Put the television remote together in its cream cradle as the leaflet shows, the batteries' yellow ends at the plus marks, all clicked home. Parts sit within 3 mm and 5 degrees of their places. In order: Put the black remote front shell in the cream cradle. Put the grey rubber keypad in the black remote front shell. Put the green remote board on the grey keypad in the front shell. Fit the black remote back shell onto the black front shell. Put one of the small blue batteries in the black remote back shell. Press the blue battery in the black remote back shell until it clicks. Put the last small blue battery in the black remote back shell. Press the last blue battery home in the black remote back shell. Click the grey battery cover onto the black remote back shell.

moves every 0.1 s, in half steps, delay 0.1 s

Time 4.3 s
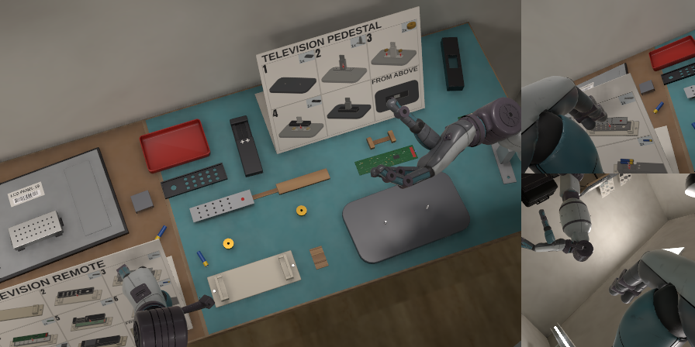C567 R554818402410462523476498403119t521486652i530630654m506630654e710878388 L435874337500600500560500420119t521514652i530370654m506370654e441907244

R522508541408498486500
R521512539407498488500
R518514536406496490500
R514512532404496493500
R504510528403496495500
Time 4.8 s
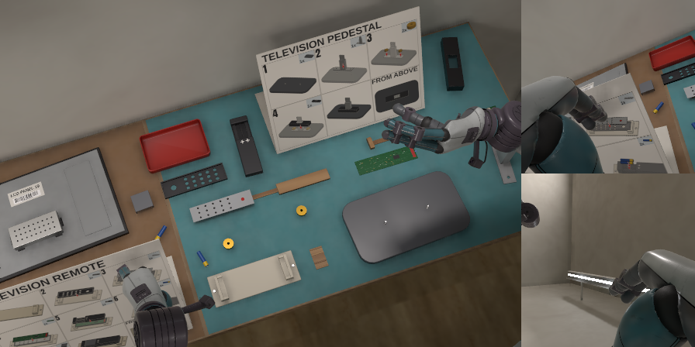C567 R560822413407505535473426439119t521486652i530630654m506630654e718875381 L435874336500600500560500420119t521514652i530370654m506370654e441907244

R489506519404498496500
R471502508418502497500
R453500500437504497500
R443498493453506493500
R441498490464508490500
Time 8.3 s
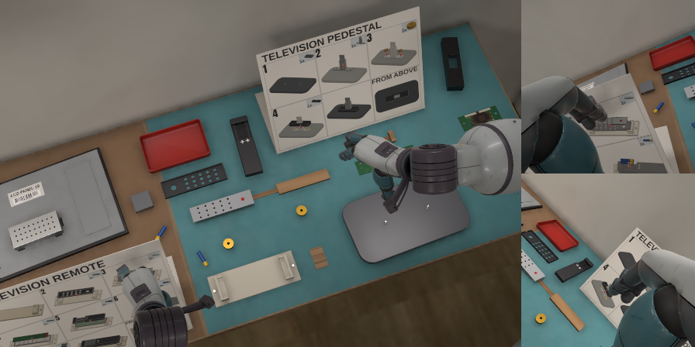C567 R549862400499600500439499579119t521486652i530630654m506630654e673847403 L435874336500600500560500420119t521514652i530370654m506370654e441907244

hold
R502500501
Ri499500500m500498500
Ri497500500m500476498
Ri494500500m500447482
Ri493500499m502434454
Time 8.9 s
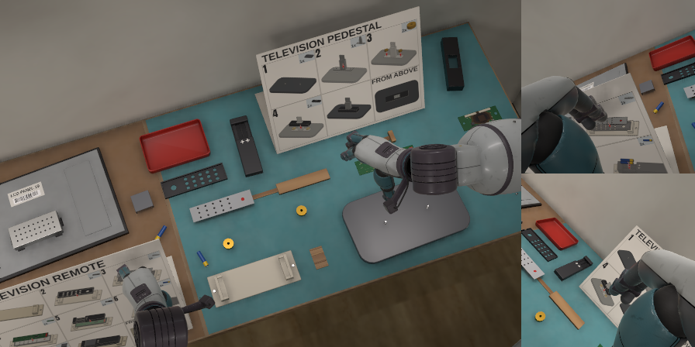C567 R550862400499600500440499580119t521486652i529630654m506623654e673847403 L435874336500600500560500420119t521514652i530370654m506370654e441907244

Rm503453449
Rm502480464
Rm501495486
Rm500498492
Rm500499494
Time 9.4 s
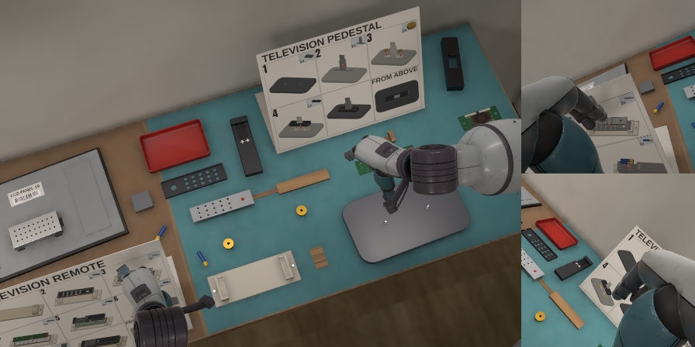C567 R550862400499600500440499580084t521486652i522626654m508555599e673847403 L435874336500600500560500420119t521514652i530370654m506370654e441907244

L500480500e494480499
L500452500e485448498
L501432498e482428499
L501426498e484424500
L500436500e488434500
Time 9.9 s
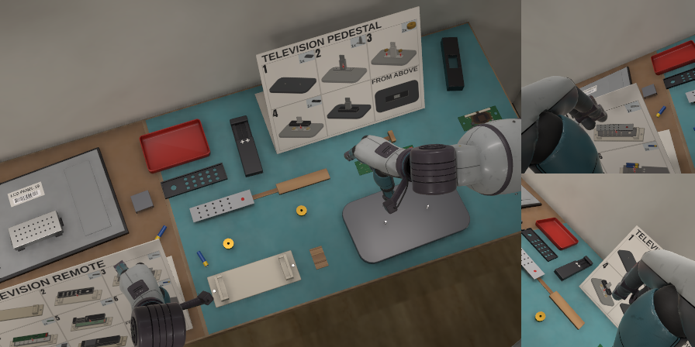C567 R549862400499600500440500580083t521486652i522626654m508554593e673847403 L435865336500600499560499420119t521514652i530370654m506370654e438898244

L500450500e492452498
L498470499e496470495
L498488499
hold
hold
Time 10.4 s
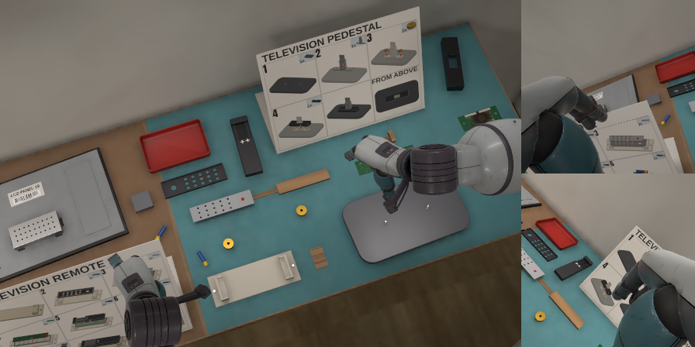C567 R550862400499600500440499580083t521486652i522626654m508554593e673847403 L435854336500600499560500420119t521514652i530370654m506370654e437886244

hold
B502502500
B506506500
B511512500
L495504501 B517519500
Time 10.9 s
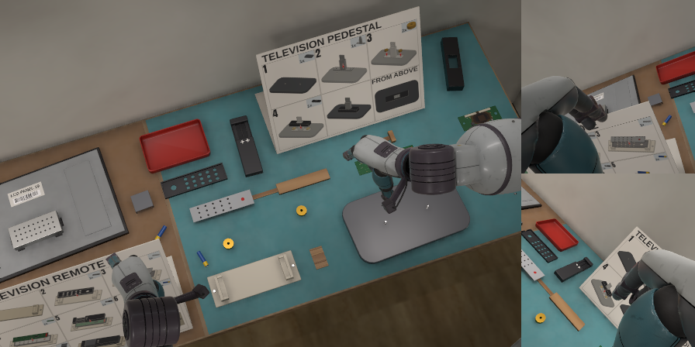C567 R548862400499600500440499580083t521486652i522626654m508554593e672847403 L434854337500600500560500420119t521514652i530370654m506370654e435886244

R493502500 B523525500
B527529500
B529532500
B531533500
B532534500
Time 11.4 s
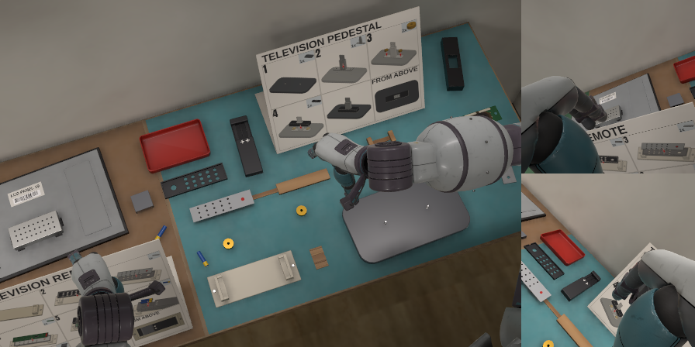C567 R527862402499600500440499580083t521486652i522626654m508554593e653847405 L413854339500600500560500420119t521514652i530370654m506370654e417886246

B532534501
B530533500
B528530500
B524526500
B519521500
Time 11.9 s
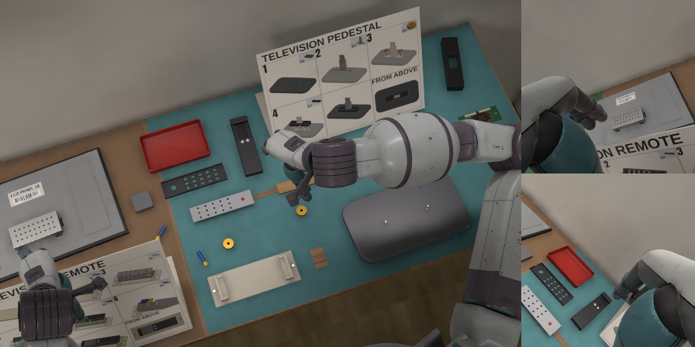C567 R502863404499600500439500580083t521486652i522626654m508554593e628847408 L388854341500600500561500420119t521514652i530370654m506370654e392886248

B514515500
B509509500
hold
hold
hold
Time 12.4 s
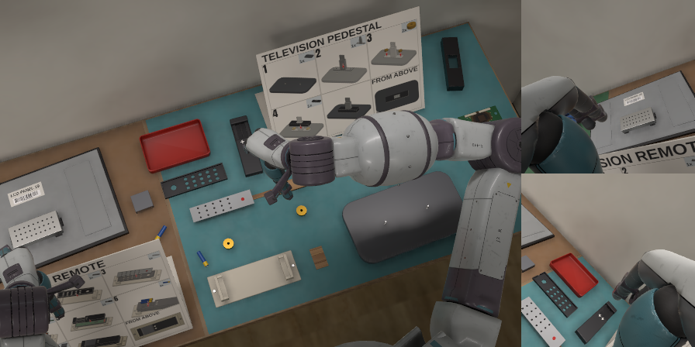C567 R494863405499600500439500580083t521486652i522626654m508554593e618847409 L380854342500600500561500420119t521514652i530370654m506370654e382886249

hold
hold
R496504502
R489522514498496499500
R478544529498492499500
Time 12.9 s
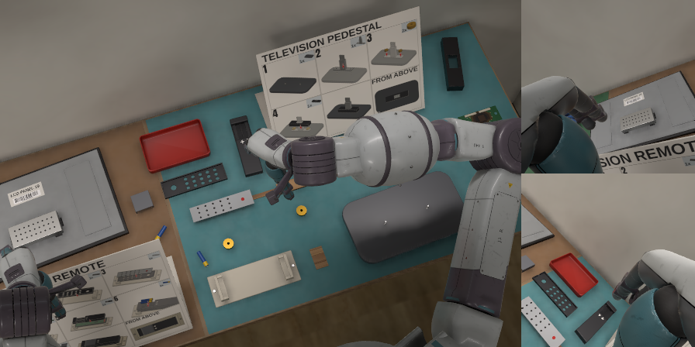C567 R494863405499600500439500579083t521486652i522626654m508554593e619847409 L381854342500600500561500420119t521514652i530370654m506370654e382886249

R466564540495484497500
R460576546494474494500e487536511
R458578549494468494500e485534510
R458578549494466494500e479538511
R459578548494468494500e469536512
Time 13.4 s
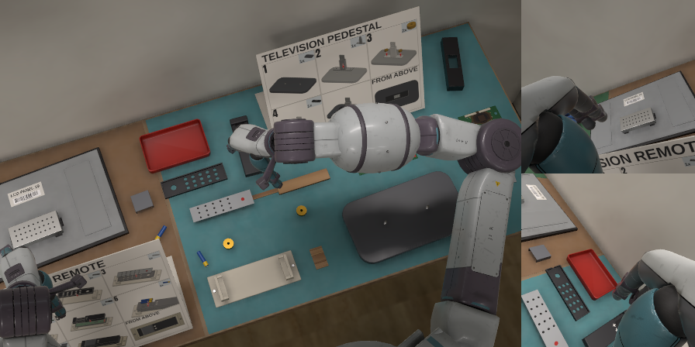C567 R485882417505600495424507564083t521486652i522626654m508554593e615855411 L381854342500600500561500420119t521514652i530370654m506370654e382886249

R459578548495468492500e465532511
R456578548495468492500
R456578548495468492500
R459578545498468492500
R461576544498470492500
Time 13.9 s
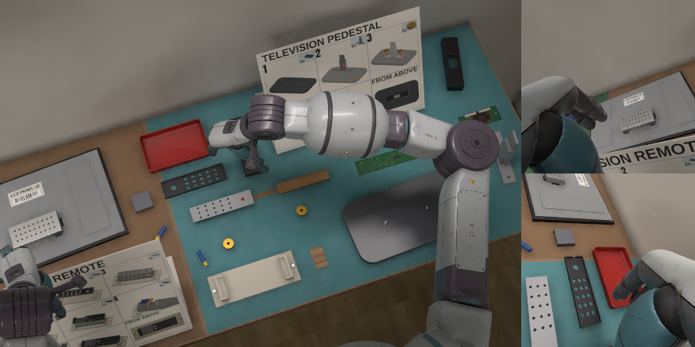C567 R474903430516598493409517537083t521486652i522626654m508554593e603865415 L381854342500600500561500420119t521514652i530370654m506370654e382886249

R468566537499474495500e452522506
R476556528499480495500
R484544518501488498500
R491536511
R495518504
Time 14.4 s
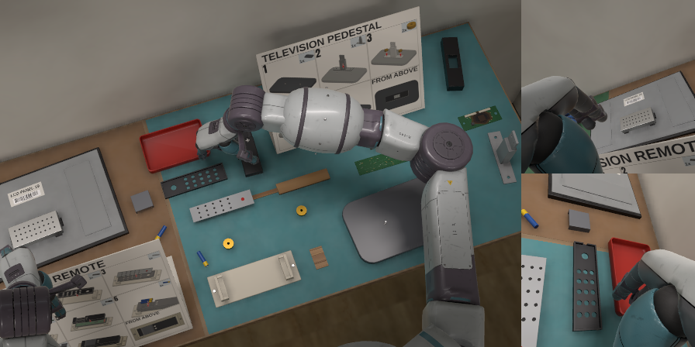C567 R467919438522597495405523519083t521486652i522626654m508554593e592871416 L381854342500600500561500420119t521514652i530370654m506370654e382886249

R500506500500500500500
hold
hold
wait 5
R494510499
R490522497503500499500
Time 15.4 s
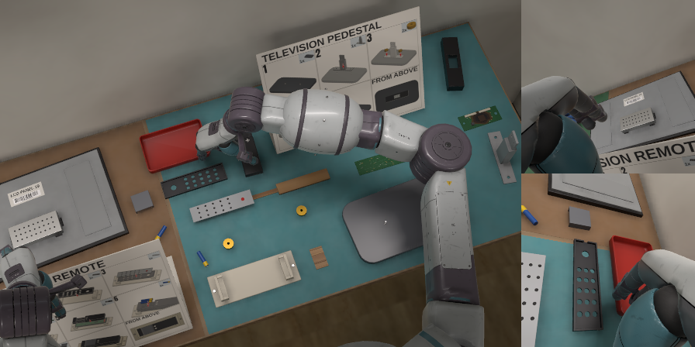C567 R467920438522597495404522519083t521486652i522626654m508554593e591873416 L381854342500600500561500420119t521514652i530370654m506370654e382886249

R493530496
R498532499
R500528500
R501518498e502502501
R496508491e502496501
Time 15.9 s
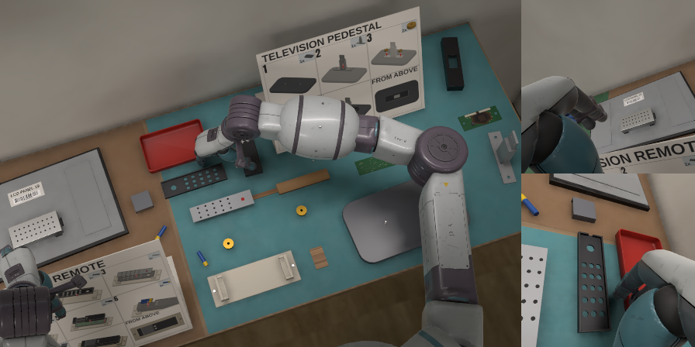C567 R465928437522597496405523520083t521486652i522626654m508554593e590876416 L381854342500600500561500420119t521514652i530370654m506370654e382886249

R493502484
R491500480
R491500480
R491500480
R493500481
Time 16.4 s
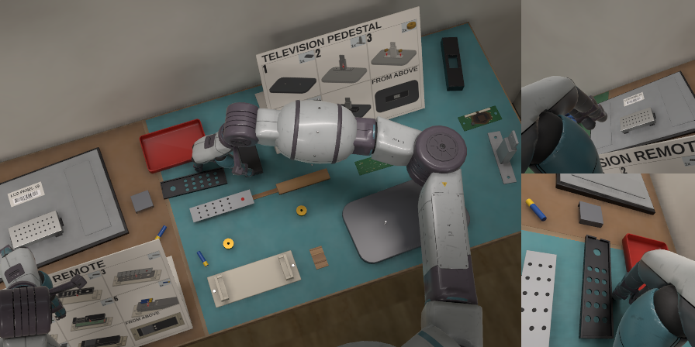C567 R463928433522597496405522520083t521486652i522626654m508554593e590876416 L381854342500600500561500420119t521514652i530370654m506370654e382886249

R496500488
hold
R500496500
R501488503
R499476502
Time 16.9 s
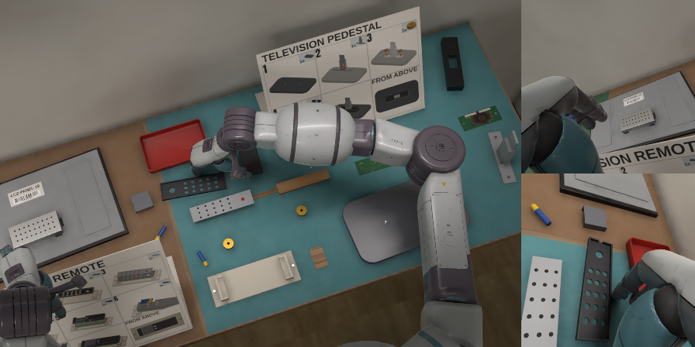C567 R463928431522597496405523520083t521486652i522626654m508554593e589876416 L381854342500600500561500420119t521514652i530370654m506370654e382886249

R499468497
R499476497
hold
hold
hold
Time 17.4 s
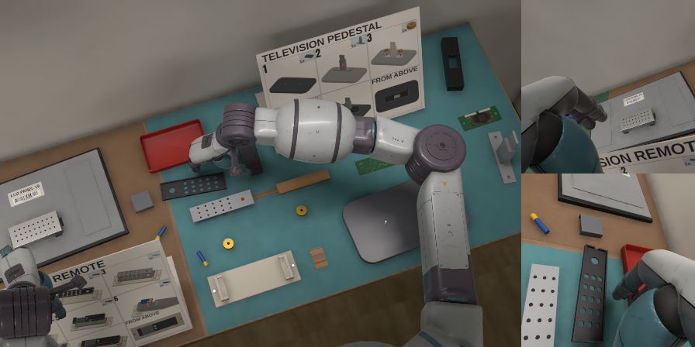C567 R463923431522597496405522520083t521486652i522626654m508554593e589874416 L381854342500600500561500420119t521514652i530370654m506370654e382886249

R482486496499506502500t500503501i500496501
R466474491501518503500t500507501i500493500e474482501
R458480488503534507500t500510501i500491500e477480500
R458492488504548509500t500510500i500492499e477486500
R460498489505556510500t500510500i500492499e477492500
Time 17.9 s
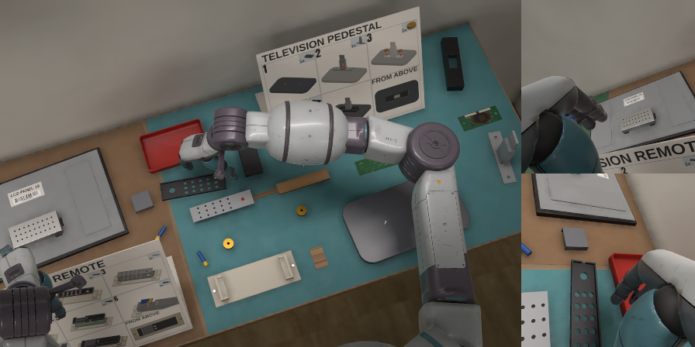C567 R455919429518598493409519537070t522495653i522616655m508554593e585871416 L381854342500600500561500420119t521514652i530370654m506370654e382886249

R460498489507558511500t500510500i500491500e465492500
R458502488508558510500t500511500i500490495e459492498
R456504487509556508500t500510499i501489490e448494497
R457508486510556506500t500510493i502490485e438496495
R461516488511558505500t502511486i501496492e430498492
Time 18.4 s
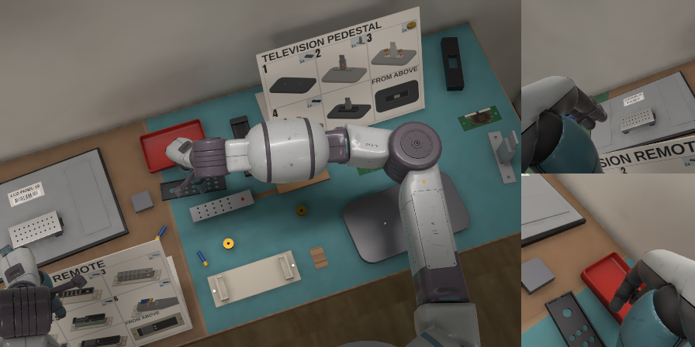C567 R443919426505600493441509580045t522511653i523598647m508554593e575869416 L381854342500600500561500420119t521514652i530370654m506370654e382886249

R464524490511558505500t502510482i501497492e429504490
R471530490512554503500t501505489i501498494e428510487
R484538492509536501500t500502497i500499499e448514489
R494540499505516499500t500505499i500495500m500500498
R500526500503506499500t500501500i500499500m500501500
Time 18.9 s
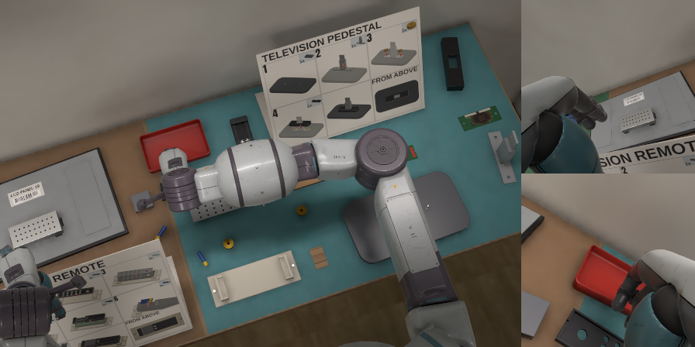C567 R436927424500600500480500598031t524523636i524594637m508554593e558871413 L381854342500600500561500420119t521514652i530370654m506370654e382886249

Rt500502500i501496497m500500499
Rt500504500i501495497m500500496
Rt501507497i501494497
R500502500t500498497i499504500m500500502
R502512501t500495498
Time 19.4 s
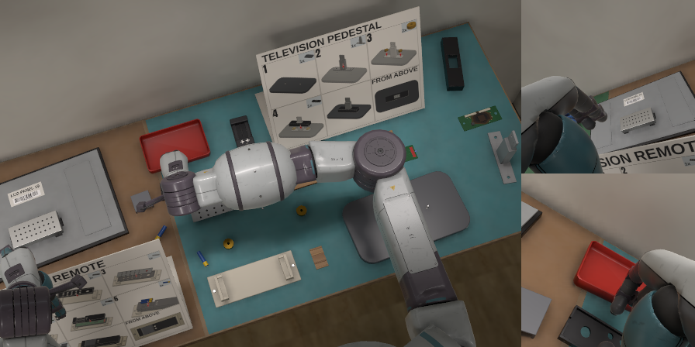C567 R436929424500600501481499598020t524530634i525586633m508554588e556872413 L381854342500600500561500420119t521514652i530370654m506370654e382886249

R502522501498500499500
R500526500
R500526500
R500524500
R500518500
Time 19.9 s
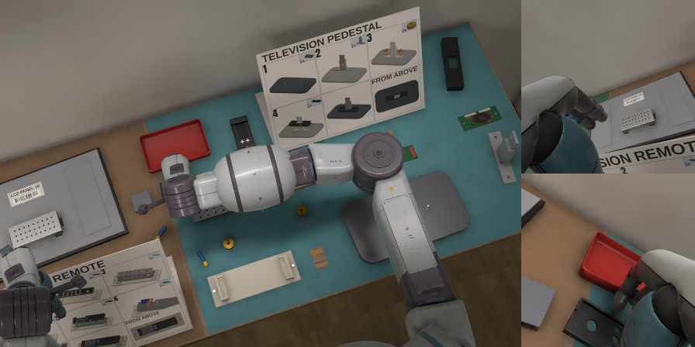C567 R436935424501600500481500598029t524524633i524592635m508554593e556875413 L381854342500600500561500420119t521514652i530370654m506370654e382886249

R500514500
R500512500e500500500
R500508500
R500504500i500501501
hold
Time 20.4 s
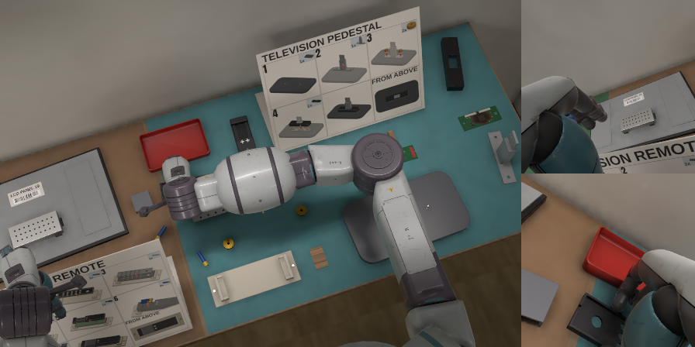C567 R436937424500600501482499598029t524524633i525592634m508554593e556876413 L381854342500600500561500420119t521514652i530370654m506370654e382886249

Rt500503500i500497501
Rt500507500i501494500
Rt500510500i501490500
Rt500501500i500499500
Rt501503499i501496499m500500497
Rt501507497i501492497m500499496
Rt501509497i501491497
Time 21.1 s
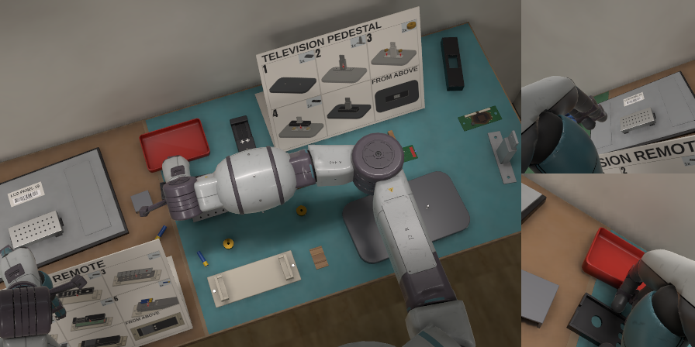C567 R436937424500600501482499598026t524527633i525590635m508554592e556876413 L381854342500600500561500420119t521514652i530370654m506370654e382886249

Rt501510497i502490497m500500496
R500502500t501510498m500500496
R500498500m501500496
R500492500i501490498m501500496
R500482500
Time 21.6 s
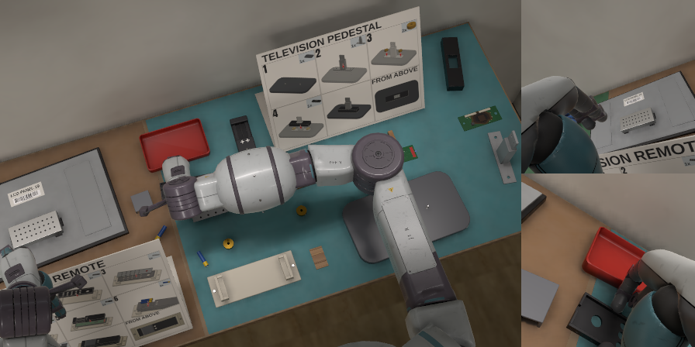C567 R436937424500600500482500598024t524527633i526589634m509554585e556876413 L381854342500600500561500420119t521514652i530370654m506370654e382886249

R500472500m500500496
R500466500
R500470500
Rt501510497i501491497m500501498
R500498500
